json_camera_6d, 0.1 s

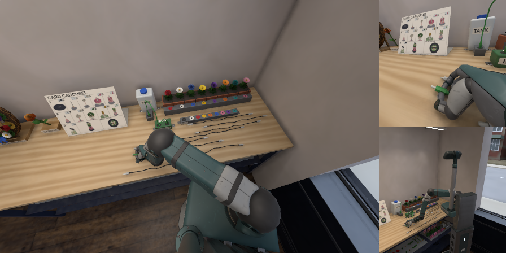R -365 195 938, -70 51 50, -22 -82 53, 2, tips 18 34 106, 19 57 108, 7 44 65. Base. Head 10 57. Camera 893, 0 -54 -84
{"arm": {"position": [-0.365, 0.195, 0.938], "rotation": [-0.679, -0.257, -0.688, -0.223, -0.821, 0.526], "gripper": 0.002, "thumb": [0.018, 0.034, 0.106], "index": [0.019, 0.057, 0.108], "middle": [0.007, 0.044, 0.065]}, "base": [0.000, 0.000, 0.000], "head": [0.172, 0.998]}

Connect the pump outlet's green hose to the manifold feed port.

{"arm": {"position": [-0.365, 0.190, 0.930], "rotation": [-0.679, -0.257, -0.688, -0.223, -0.821, 0.526], "gripper": 0.000, "thumb": [0.020, 0.049, 0.098], "index": [0.022, 0.044, 0.100], "middle": [0.007, 0.045, 0.064]}, "base": [0.000, 0.000, 0.000], "head": [0.172, 0.998]}
